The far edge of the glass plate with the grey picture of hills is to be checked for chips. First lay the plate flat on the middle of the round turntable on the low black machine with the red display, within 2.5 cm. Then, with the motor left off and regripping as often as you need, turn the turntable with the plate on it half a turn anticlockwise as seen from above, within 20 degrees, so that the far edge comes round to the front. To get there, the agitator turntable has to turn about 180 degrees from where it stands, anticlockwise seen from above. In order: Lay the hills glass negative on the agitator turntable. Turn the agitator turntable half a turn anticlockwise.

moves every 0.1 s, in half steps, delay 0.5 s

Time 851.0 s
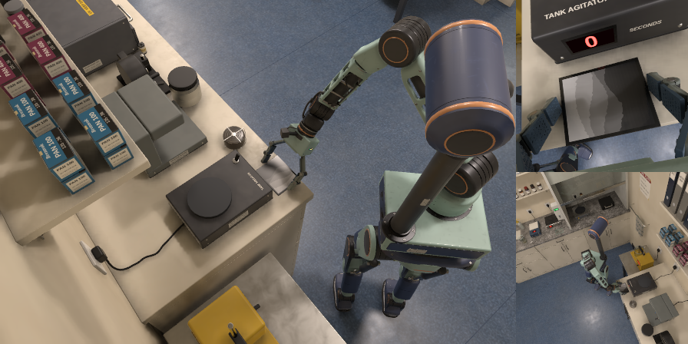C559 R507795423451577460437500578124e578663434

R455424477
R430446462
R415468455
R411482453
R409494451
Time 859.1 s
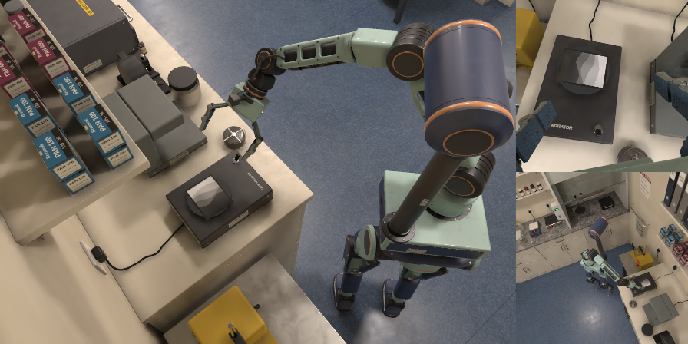C559 R467741417449576460418472551138e576651413

hold
hold
hold
hold
hold
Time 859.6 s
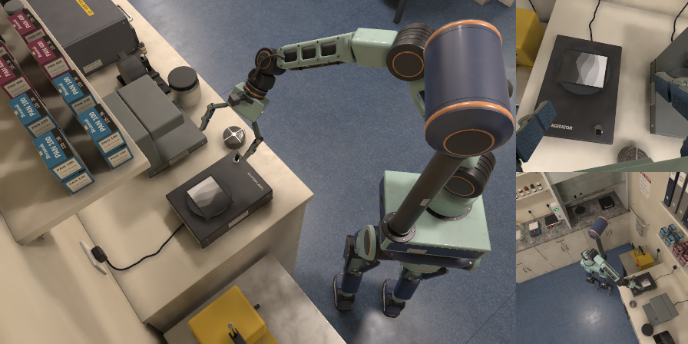C559 R467741417449576460418472551138e576651413

done
